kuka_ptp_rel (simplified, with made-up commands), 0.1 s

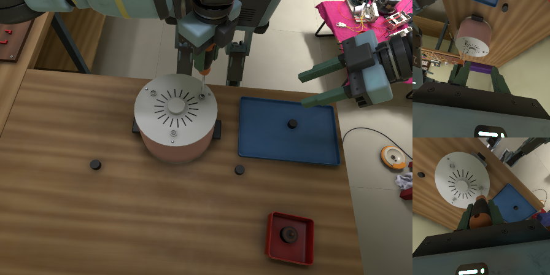R joints 122 18 -79 116 -75 98 -131, 347 -26 285, 0 0 -100, -78 63 0, 33. L joints 112 63 -73 117 123 -68 -37, 425 166 323, 1 -71 -71, 100 1 1, 46. Torso joints 444. Base. Camera 718 -31 730, -40 4 -92, -7 100 7

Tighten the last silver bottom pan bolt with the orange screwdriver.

R: PTP_REL {A1 0.68, A2 0.11, A3 -0.73, A4 -0.15, A5 0.42, A6 -0.68, A7 11.81}
R: GRIP(0.0)
